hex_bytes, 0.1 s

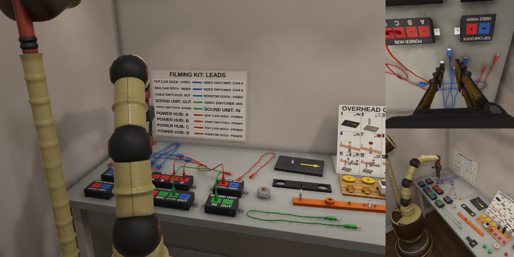R -229 544 1356, 0 100 1, -96 0 29, 29. Base. Camera 1489, -1 33 94, 100 4 0

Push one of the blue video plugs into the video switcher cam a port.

80C802851800800800C89800800800
